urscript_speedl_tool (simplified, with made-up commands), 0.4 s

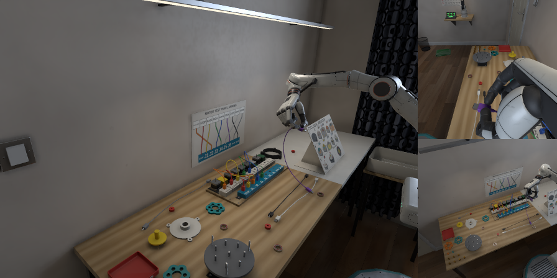R 447 381 1172, 32 82 -47, -83 0 -55, 2, tips 25 49 155, 26 80 157, 10 64 89, -14 61 80, -31 59 72. Base. Camera 717, 0 35 94, 100 -1 0

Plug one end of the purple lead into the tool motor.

speedl(in_tool([-0.052, -0.039, 0.006, -0.01, -0.03, -0.02]), a=5)
rq_move(254)
set_thumb([0.000, 0.000, 0.000])
set_index([0.000, 0.000, 0.000])
set_middle([0.000, 0.000, 0.000])
set_ring([0.000, 0.000, 0.000])
set_little([0.000, 0.000, 0.000])
set_base([0.000, 0.000, 0.000])
